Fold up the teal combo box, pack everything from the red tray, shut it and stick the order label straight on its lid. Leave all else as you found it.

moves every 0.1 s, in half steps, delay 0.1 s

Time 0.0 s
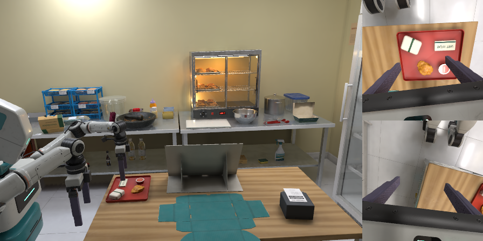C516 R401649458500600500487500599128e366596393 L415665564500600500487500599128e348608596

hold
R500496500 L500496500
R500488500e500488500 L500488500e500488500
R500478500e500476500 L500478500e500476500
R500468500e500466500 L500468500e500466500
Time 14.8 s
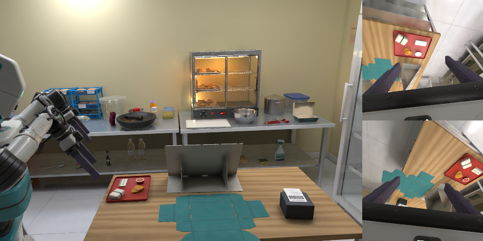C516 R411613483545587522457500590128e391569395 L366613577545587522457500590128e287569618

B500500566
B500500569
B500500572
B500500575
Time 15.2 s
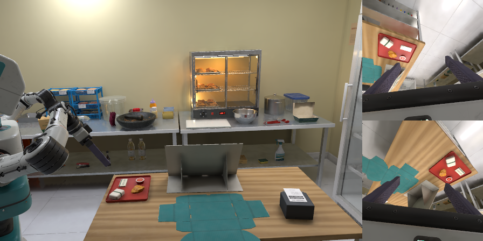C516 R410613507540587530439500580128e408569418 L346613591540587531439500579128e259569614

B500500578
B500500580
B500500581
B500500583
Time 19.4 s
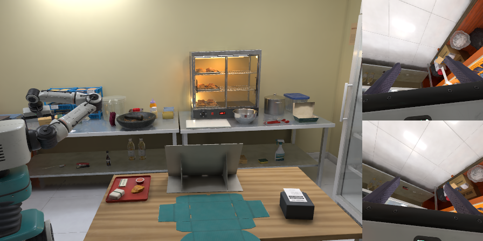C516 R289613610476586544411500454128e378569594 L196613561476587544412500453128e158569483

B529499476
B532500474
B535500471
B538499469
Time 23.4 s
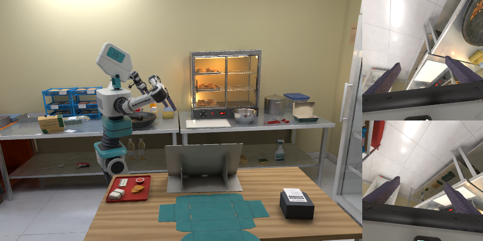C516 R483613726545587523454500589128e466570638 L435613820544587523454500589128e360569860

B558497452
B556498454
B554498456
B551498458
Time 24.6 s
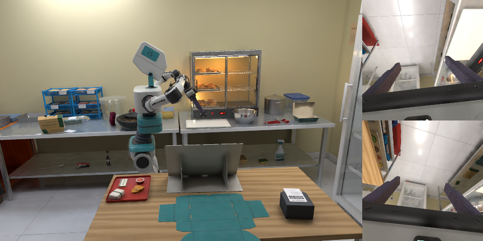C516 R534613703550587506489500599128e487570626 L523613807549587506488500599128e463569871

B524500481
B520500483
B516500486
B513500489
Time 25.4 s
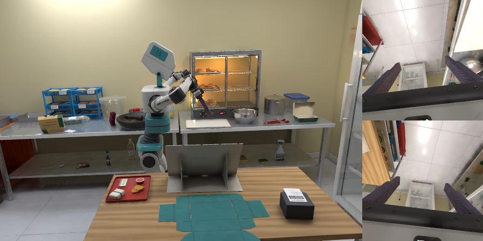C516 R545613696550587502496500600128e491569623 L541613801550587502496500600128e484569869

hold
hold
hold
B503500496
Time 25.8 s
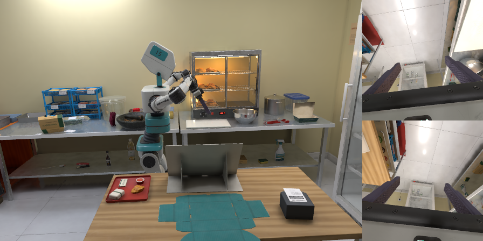C516 R544613696550587502496500600128e491569623 L540613801550587502496500600128e483569869

B512500483
B525499465
R505504498 L506502496 B535498451
R506504496 B538498448
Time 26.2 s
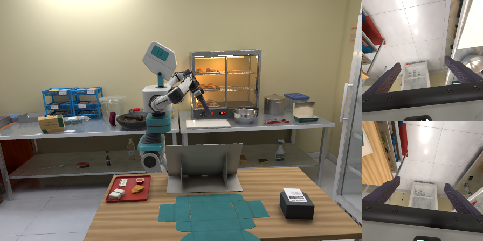C516 R547613688550586498504500600128e489569618 L551613793550586498503500600128e504569864

B534499454
B523500469
B510500487
L496498505 B509500499
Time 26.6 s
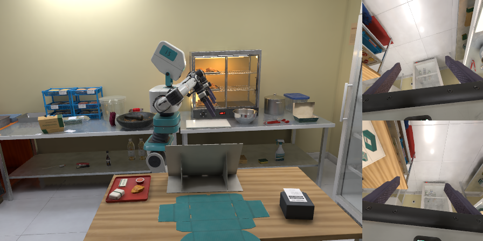C516 R553614675549587493515500599128e487570614 L570614778549587493515499599128e527568856

R497498503 B520500502
B536500501
B549500500
B556500500
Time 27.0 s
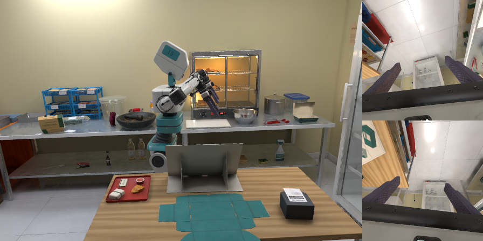C516 R564613674550586493515500599128e501569612 L580613777550587493515500599128e540569855

B558500500
B555500500
B549500500
B538500500
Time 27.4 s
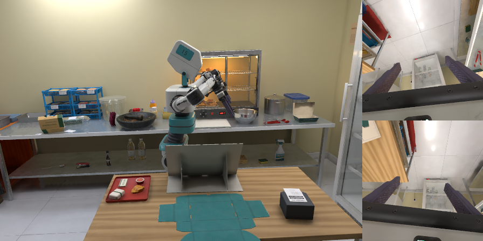C516 R589613670549587493515500599128e525569608 L605613774549587493515500599128e564569851

B524500500
B509500499
B502500496
B501500490
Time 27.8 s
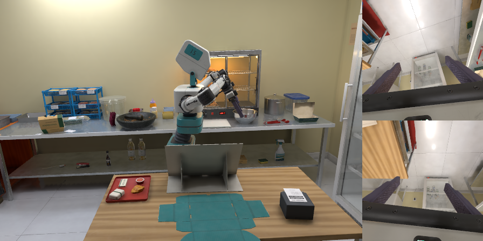C516 R598614668549587493515500599128e531569607 L614614772549587493515500599128e571569850

B504500482
B507500474
R499500497 L501500498 B510499467
L501500498 B511499460
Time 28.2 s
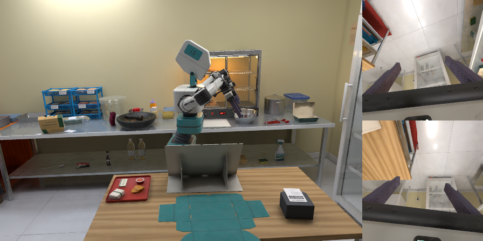C516 R595613662549587489522500598128e524570604 L617613765549587490521500598128e582569844

B513500454
B514500448
L500500500 B515499442
L499500497 B517499437
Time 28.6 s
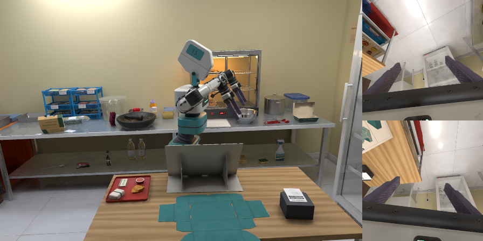C516 R588613648547586482536500593128e508570601 L626613746547587483535500593128e603569828

B518499432
B519499428
B520498424
R498500499 B521498422
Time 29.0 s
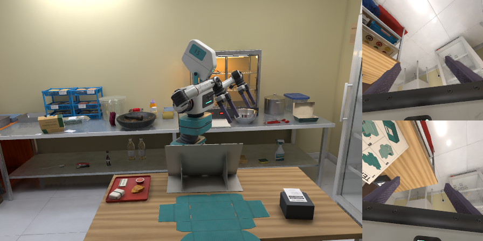C516 R575613629542586473555500584128e487570601 L633613717542587473554500584128e629569802

B521498420
B521499418
L500500500 B521499417
B522498417
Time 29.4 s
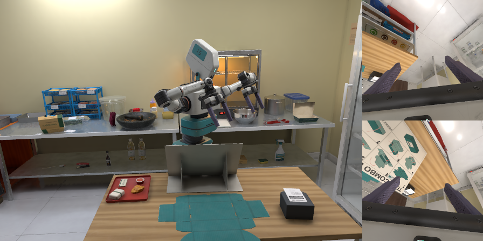C516 R555613612534586463574500568128e462570606 L633613683534587464573500568128e650569765

B522498418
B521498420
B520499422
B520499424
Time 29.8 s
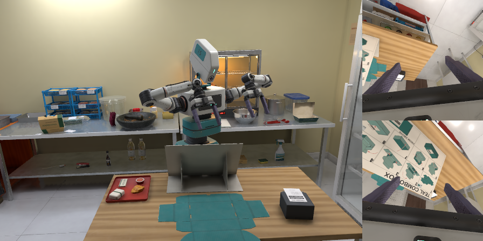C516 R532613600524586456588500547128e440570617 L624614649524587456588500548128e662569725

B519499427
B518499431
B517499436
B516499441
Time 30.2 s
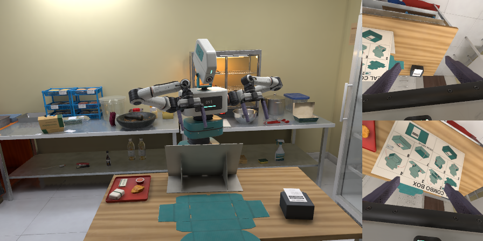C516 R509613594514586452596500527128e424570631 L610613622514587452596500527128e664569689

B514499447
B512499453
B511500459
L501500503 B509500466
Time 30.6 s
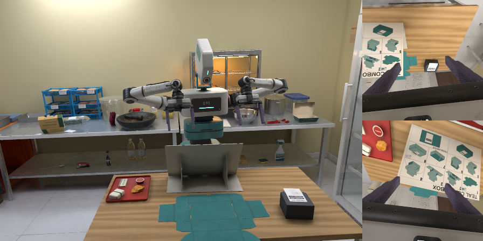C516 R492613594506586450599500511128e415570642 L596613605506587451599500512128e660569665

R503500499 B507500473
B505500480
B503500488
L502498501 B502500495
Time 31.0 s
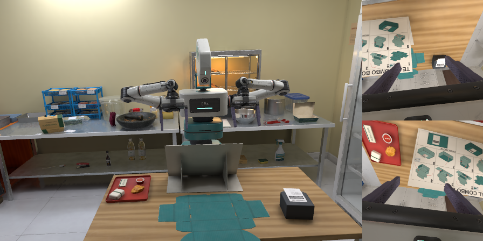C516 R485613594502587450600500504128e412570648 L589613598502587450600500504128e658569654

B508500499
L502500501 B518500500
B523500500
B516500500
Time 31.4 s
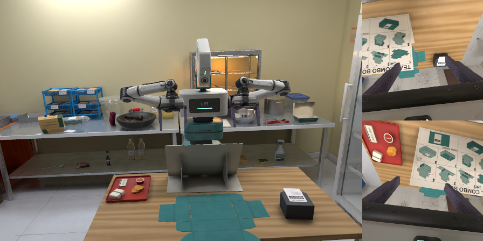C516 R484613590502586450600500503128e412570641 L589613593502586450600500504128e658569648

hold
hold
hold
hold
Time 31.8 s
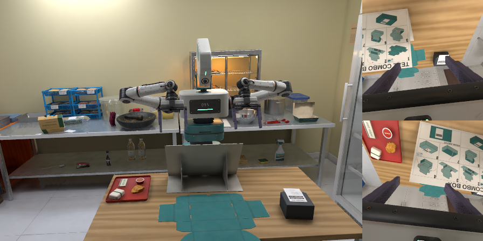C516 R484613587502586450600500503128e412570640 L589613591502587450600500504128e658569647

R501502496
hold
hold
hold
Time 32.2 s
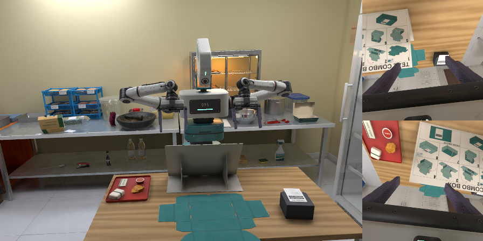C516 R485613587502586450600500503128e412569640 L589613590502587450600500504128e658569647

L464504482500526515491
L429508468499552530481
L418508462499560534500
L417506461499562536471
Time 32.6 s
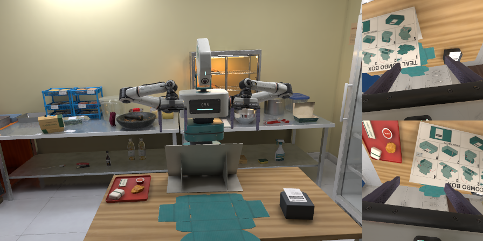C516 R485613587502587450600500503128e412569640 L580615586478585453597513479128e661576647

L415506460499562536500
L417506459499562536487
L417508459499560536500e477538450
L417508459498560538490
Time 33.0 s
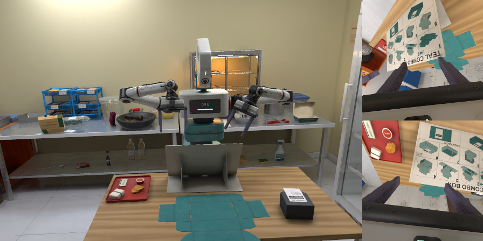C516 R485613587502586450600500503128e412569640 L562616577439575473571536439089e659585640

L417506459498560538500
L419508460497558535491
L424508464497554531500
L431506467497548529500
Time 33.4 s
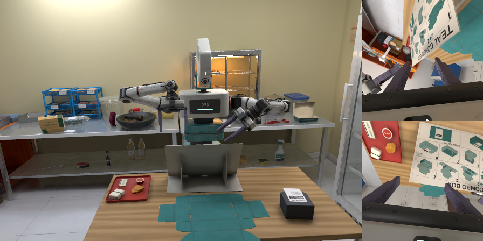C516 R485613587502586450600500503128e412569640 L544618569417555507526549417070e642597621

L447504475499536523500
L475502488499518513500
L495500496
hold
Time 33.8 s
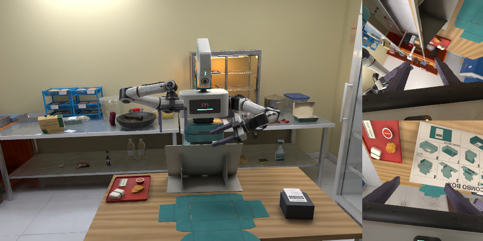C516 R484613587502587450600500503128e412569640 L535618565413543526499551414070e628602613

hold
L484530513500502494490e500500500
L468558528499504491480e495508496
L462568532499506491500
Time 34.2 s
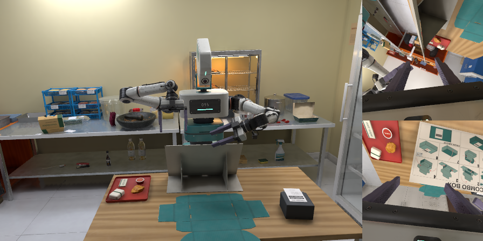C516 R485613587502587450600500503128e412570640 L533623567415545527500550414070e628602613

L465564529499506491500
L477542519500504494500
hold
hold
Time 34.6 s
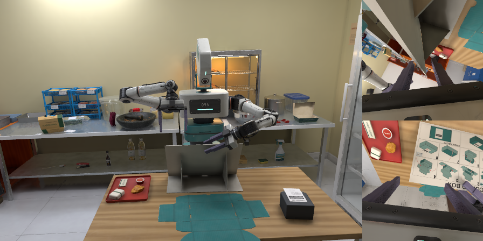C516 R485613587502587450600500503128e412569640 L526633572418549529499550413050e626606612

L502500501500500500460
L500500500500500500460
L500500500500500500471
hold
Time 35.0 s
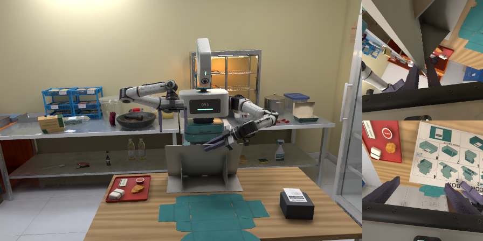C516 R485613587502587450600500503128e412569640 L526633572418549529499550413010e626606612

hold
hold
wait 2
L503496499
L508472501500498500500
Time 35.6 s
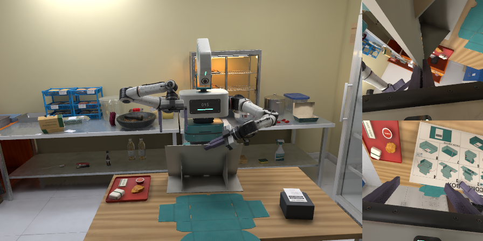C516 R485613587502587450600500503128e412569640 L527633572418549529499550413003e627606612

L523448502500494500500
L557454509500482500500e572476537
L591478514500470500500e609490568
L607494516502466501500e614496588
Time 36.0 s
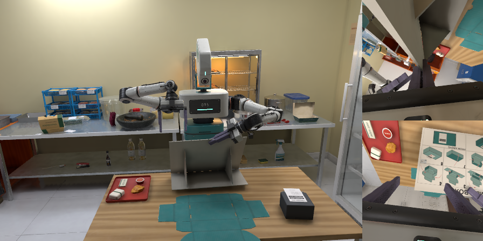C516 R484613587502587450600500503128e412569640 L538626573415551517512549414003e642602621

L609498519504468501500e600496595
L607498518502468501500e584498597
L605498517502468501500e572494601
L607498518502468501500e562488606
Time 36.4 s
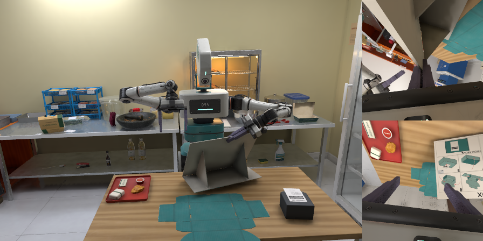C516 R485613587502587450600500503128e412569640 L562625577413550494534549420003e662601643

L607500518502468501500e551488610
L606500516502468501500e539488608
L606500516502468501500e529484608
L607500516502468501500
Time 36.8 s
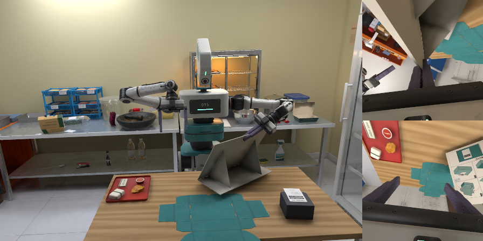C516 R485613587502587450600500503128e412569640 L586626581418549472553550431003e671598668

L607498518500468500500
L605498517500466500500
L606500516503466499500
L606500516502468501500e491488583
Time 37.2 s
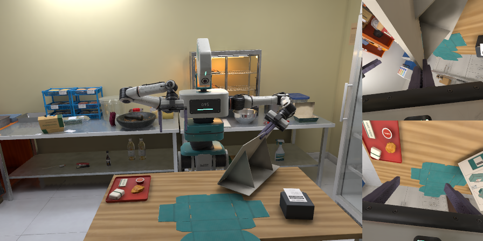C516 R485613587502587450600500503128e412569640 L609626584428550452569550447003e672593691

L606498516500468500500
L606498516500466500500
L605500517502466501500
L606500516501466503500
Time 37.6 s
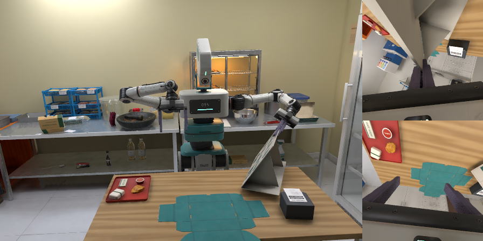C516 R485613587502587450600500503128e412569640 L633625588442550435580550467003e668590707

L606498516499466502500
L607498516500466500500
L606498516500466500500
L606500516500466500500
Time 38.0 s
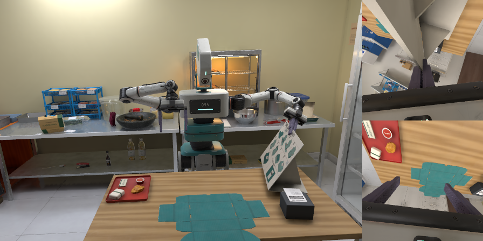C516 R485613587502587450600500503128e412569640 L656625591461550423586550489003e664588716

L604502515500466500500
L591516514500470500500
L570530513499478502500
L538532506499488502500
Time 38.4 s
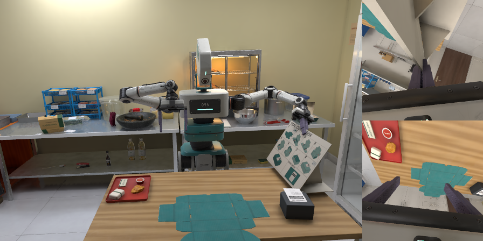C516 R485613587502587450600500503128e412569640 L676629594479549416587549508003e662588721

L513530501502496501537
L498518499
hold
L497502501
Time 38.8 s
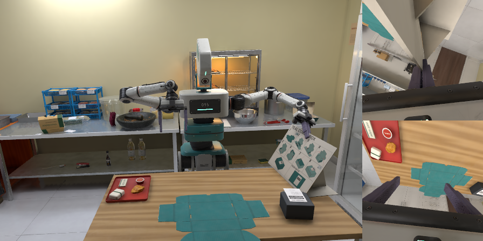C516 R485613587502587450600500503128e412569640 L677633595481550415586550509013e662589720

hold
L500502500
hold
hold
L501496503
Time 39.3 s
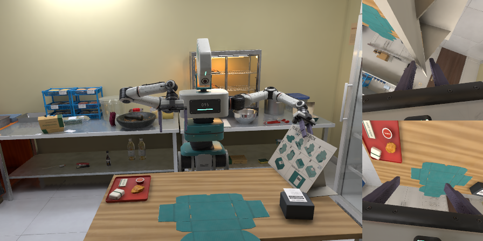C516 R485613587502587450600500503128e412569640 L677633595480550416586550509040e662589720

L512470520
L526442538
L531428547
L528432543
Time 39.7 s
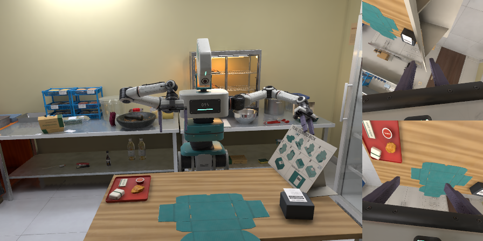C516 R485613587502587450600500503128e412569640 L682623601481550416586550510040e659587724

L516458526
hold
hold
hold
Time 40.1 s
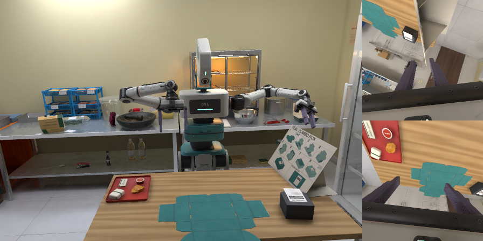C516 R485613587502587450600500503128e412569640 L684618605480550416586550510040e658587726

R498524478506500500484 L469494460500528500500
R497548454513500501468 L433488420500556500500
R497560441514500501500 L418488401500568500500
R496560445513500501467 L419488406500568500500
